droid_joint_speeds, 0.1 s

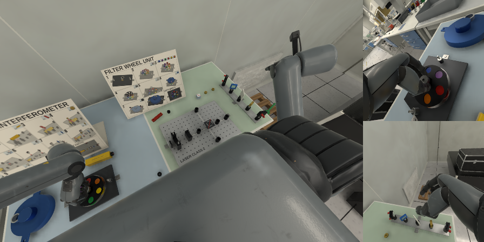R joints -24 28 44 134 17 -83 86, 337 -624 319, 64 -5 -77, -9 -100 -1, 19, tips 17 22 123, 26 71 125, 6 44 75, -13 40 66. L joints 60 82 -101 129 81 -86 -151, 309 343 61, 1 0 -100, 83 -55 0, 21, tips 17 -27 123, 25 -64 125, 6 -66 125, -13 -41 58. Torso joints 794. Base. Head -28 60. Camera 109 -32 672, 44 -23 -87, -47 -88 0

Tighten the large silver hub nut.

[0.00, 0.00, 0.00, 0.00, -0.01, 0.00, 0.00, 0.80, 0.000, 0.000, 0.000, 0.000, 0.000, 0.000, 0.000, 0.000, 0.000, 0.000, 0.000, 0.000, -0.06, 0.02, -0.40, 0.40, -1.35, -0.18, -0.81, 0.93, 0.000, 0.000, 0.000, 0.000, 0.000, 0.000, 0.000, 0.000, 0.000, 0.000, 0.000, 0.000, 0.000, 0.000, 0.000, 0.00, 0.00, 0.00]
